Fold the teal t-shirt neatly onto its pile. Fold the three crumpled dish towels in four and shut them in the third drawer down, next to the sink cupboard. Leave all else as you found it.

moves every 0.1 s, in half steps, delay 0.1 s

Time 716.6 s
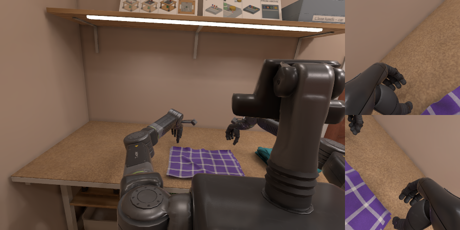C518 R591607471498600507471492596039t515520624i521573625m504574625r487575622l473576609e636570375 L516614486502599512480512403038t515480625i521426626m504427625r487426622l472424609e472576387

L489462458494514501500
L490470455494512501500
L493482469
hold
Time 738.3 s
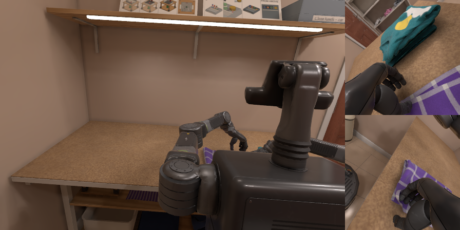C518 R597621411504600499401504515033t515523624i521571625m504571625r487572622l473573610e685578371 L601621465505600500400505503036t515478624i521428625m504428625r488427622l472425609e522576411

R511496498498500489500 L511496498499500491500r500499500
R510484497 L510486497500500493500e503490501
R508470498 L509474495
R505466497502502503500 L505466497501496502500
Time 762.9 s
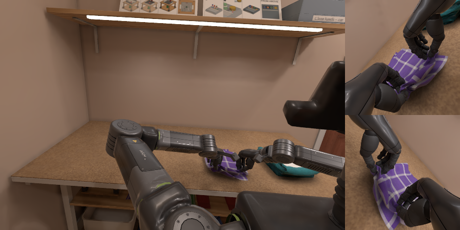C518 R587617418491598519457479588000t517543622i521558625m503557624r488554622l473556609e672580351 L557617420511598518447521418000t516456621i521441624m504443624r487445622l472443609e465558365

R501480502504502502500 L499480503503496498500
R503486501i499488496m501495498r500499500l500499500 L500486500
R502494499503500501500t500514494
hold
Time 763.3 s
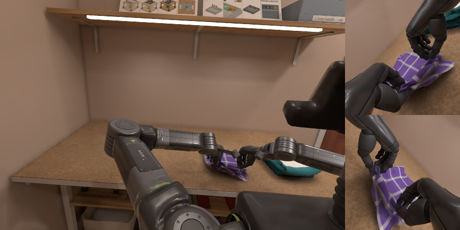C518 R587613419490597521459476588000t517544622i522559626m504557625r488553622l473555609e673579351 L557613420512597520450524417000t516456621i521441624m504443624r487445622l472443609e465558365

hold
R500506496i499487495 L498506497e500498500
R500512496 L499514494
R499516494 L500516493
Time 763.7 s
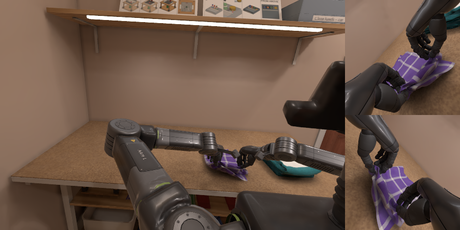C518 R587614419490597522459475588000t517544622i522559626m504557625r488552622l473554609e673580351 L557614420512597520450524417000t516456621i521441624m504443624r487445622l472443609e465558365

R500518493 L499516491
R499518491 L498516489
R498516492 L497518488
R496514489e500502500 L497514488
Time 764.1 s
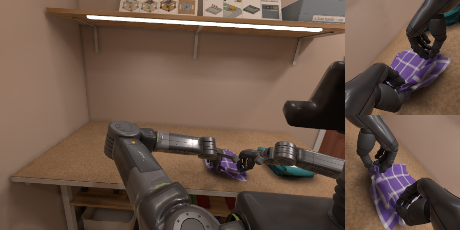C518 R587618417490597522459475588000t517544622i522559626m504557625r488552622l473554609e673582350 L557618419512597520450524417000t516456621i521441624m504443624r487445622l472443609e465560365

R497512488 L497512488
R497506488500502500500 L495506484502500499500
R495504484 L496502481
R491500482 L493500481502498499500
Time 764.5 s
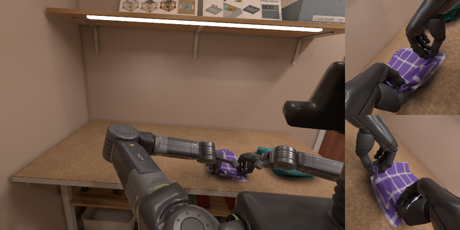C518 R587621415490597522460476588000t517544622i522559626m504557625r488552622l473554609e674583350 L556621416513597521450524417000t516456621i521441624m504443624r487445622l472443609e463562364

R491500482503502501500 L490500480
R489500481 L489500478
R488500479 L488500477502498499500
R486500480500502500500 L485500479e487500489
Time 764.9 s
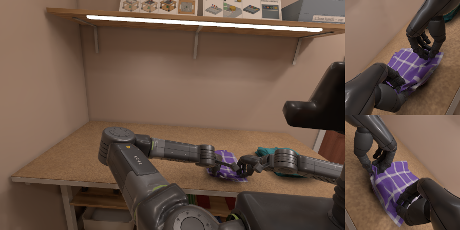C518 R585621412490597523461474588000t517544622i522559626m504557625r488552622l473554609e673584349 L555621412513597522451525417000t516456621i521441624m504443624r487445622l472443609e461564363

R485498479503502501500 L485500479
R485498479 L485498479
R486498480 L487500478502498499500
R487500482 L488498479
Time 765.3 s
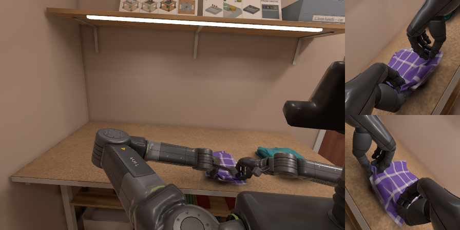C518 R582621408490596525462473588000t517544622i522559626m504557625r488552622l473554609e672586350 L551621408513596523452526417000t516456621i521441624m504443624r487445622l472443609e457564360

R487500482500502500500 L487498482
R487498482 L488498484
R488498484 L488498484500498500500
R494498490503500501500 L493498488
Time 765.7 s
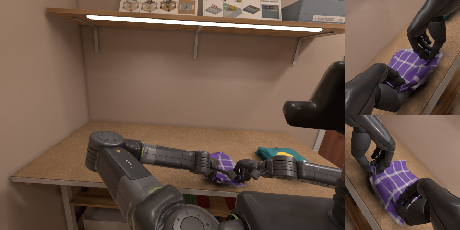C518 R579621404490596525463473589000t517544622i522559626m504557625r488552622l473554609e670587351 L549621404514596524452527416000t516456621i521441624m504443624r487445622l472443609e454565357

hold
R501498497500500500500
hold
hold
R499498494 L499498494502500499500
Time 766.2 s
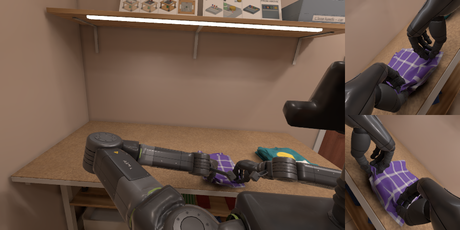C518 R578621403490596525463473589000t517544622i522559626m504557625r488552622l473554609e670587352 L548622403513596524453527416000t516456621i521441624m504443624r487445622l472443609e453565357

R497498490 L496498489
R495498487 L494498485502500499500
R493498484501502502500 L493498484503500498500
R493498484 L491498482503498498500
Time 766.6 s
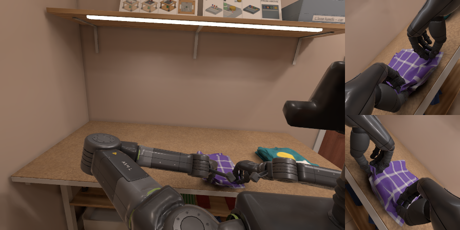C518 R577621401490596525463473589000t517544622i522559626m504557625r488552622l473554609e669588352 L547621401514596525453529416000t516456621i521441624m504443624r487445622l472443609e452566355

R494498482 L491498482
R494498482502502499500e496498505 L493498481502498499500
R493500484 L494498482504500500500
R494498485 L494498485
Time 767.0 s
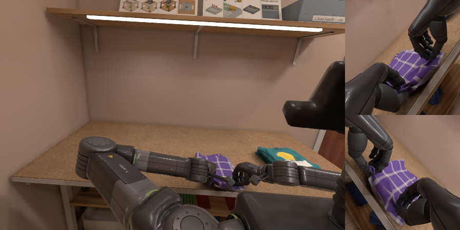C518 R576621398489596526464472589000t517544622i522559626m504557625r488552622l473554609e668588352 L545621398515595527455531416000t516456621i521441624m504443624r487445622l472443609e449568353

R495498487 L494500490502498499500
R498498492t500509497i499490497m500496499r500501500l500501500 L498500492
R500498496497502499500t499498500i499497499m499500500r500505500l500505500
R501498497496502498500t498491502i499501500m500502501r500507500l500506500
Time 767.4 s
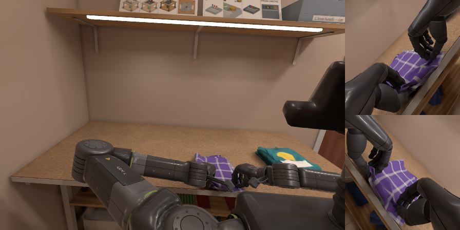C518 R574621396490596527464471589000t517543622i522558626m504557625r488553622l473555609e667589353 L544622396515595529456533417000t516456621i521441624m504443624r487445622l472443609e448569352

R498496497496502498500t498491502m500502500l500506500
R500496496495502499500t498488502i500505500m500505500r500506500l500507500
R500496496t499495501i500502500m500502500r500502500l500503500
Rt500494500i500506500m500506500r500506500l500506500
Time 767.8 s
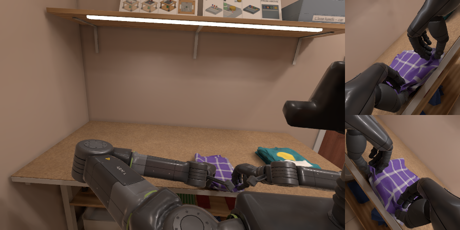C518 R574621395491597524465474590009t515535624i521559626m504559625r488559622l473561609e666588354 L544622396515595529456533417000t516456621i521441624m504443624r487445622l472443609e448569352

R502498496t500500499i500502500m500502500r500502500l500501500
R503498493t500495500i500506500m500506500r500507500l500506500
R503498493500502500500t500499500i500501500m500501500r500502500l500501500
Rt500493500i500506500m500506500r500506500l500507500
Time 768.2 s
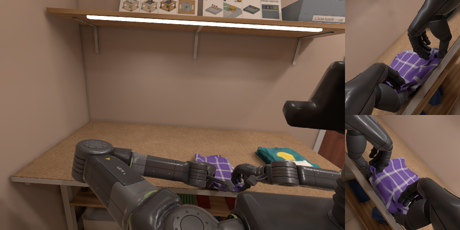C518 R574621395491597523466476591021t515529624i521565626m504565625r488565622l473567609e666588354 L544622396515595529456533417000t516456621i521441624m504443624r487445622l472443609e448569352

R501498495t500498500i500501500m500501500r500501500l500502500
Rt500493500i500506500m500506500r500506500l500506500
R502500496t501498500i500502500m500502500r500502500l500501500
R504500495500502500500t501494500i500507500m500507500r500506500l500506500
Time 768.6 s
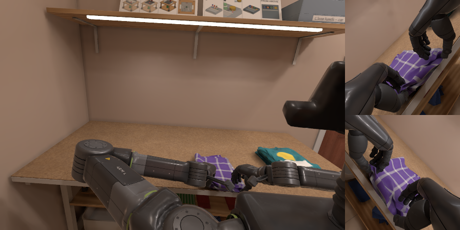C518 R574621394492597523466476591029t514525625i521569626m504569625r488569622l473572609e666588354 L544622396515595529456533417000t516456621i521441624m504443624r487445622l472443609e448569352

Rt500494500i500507500m500507500r500506500l500506500
R502498496
Ri500502500m500502500
hold
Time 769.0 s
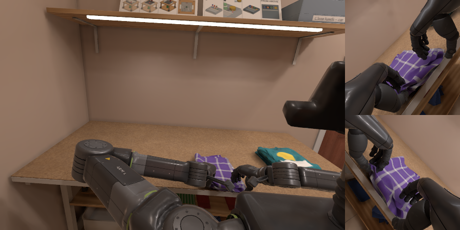C518 R575621393492597523467476591045t515517625i521577626m504577625r488577622l473579609e666588354 L544622396515595529456533417000t516456621i521441624m504443624r487445622l472443609e448569352

hold
R501502497505502501500
R501508497509502504500
R501512497511502503500
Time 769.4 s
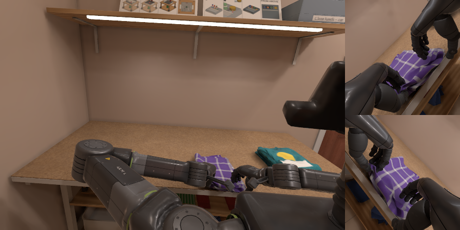C518 R575622393491596525468473591046t515516625i521578626m504578625r488578622l473580609e666589354 L544622396515595529456533417000t516456621i521441624m504443624r487445622l472443609e448569352

R501510497512504504500
R501510497512504504500
R501510497511502503500t500501500i500499500m500499500r500499500l500499500
R501508497508502502500
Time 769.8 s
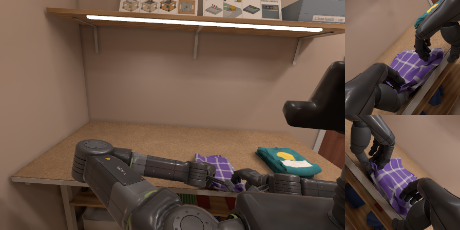C518 R575625394489594534471465589046t515516625i521578626m504578625r488578622l473580609e667593352 L544622396515595529456533417000t516456621i521441624m504443624r487445622l472443609e448569352

R500506500505500501500t500502500i500498500m500498500r500498500l500499500
R500506500t501505500i500497500r500494499l500494500e502500499
R500506500503500501500t500502500m500498500r500497499l500499500 Le498492501
R499504498504500502500t500504500i500497500r500495500l500495500 L499498494
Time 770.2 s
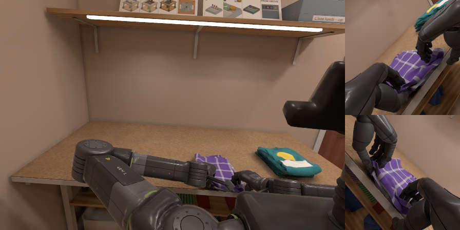C518 R575626394488592537472461588040t515520625i521575626m504576625r488574622l473576609e667595351 L544622396515595529456533417000t516456621i521441624m504443624r487445622l472443609e448569352

R497504495504500502500t500509499i500494499m500497500r500496500l500495500 L499498491498500501500
R496502493503500501500t500502500i500497500m500496500r500499500l500498500 L497498490
R495502491503500501500t500504499i500496499m500498500r500497500l500497500 L497498490498502501500
R495502491504500502500t500499500i500498500r500499500l500500499 L497500490
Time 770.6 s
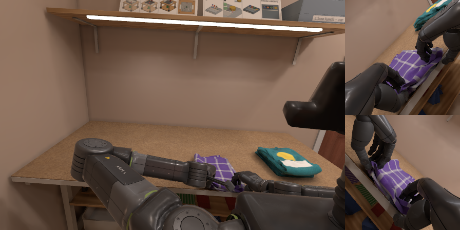C518 R574626394487591541472458586033t515525624i521572625m504574625r488570621l473572609e667597351 L543622394515595528455532416000t516456621i521441624m504443624r487445622l472443609e448568352

R495502491505500501500t500501500i500496500m500495500r500498500l500498500 L498500489497500502500
R495502491505500501500 L498498489
R495502491504498502500t500503500i500495500m500495500r500497500l500497500 L498498489498500501500
R494500490504498502500m501494500l500497500 L497500490498500501500
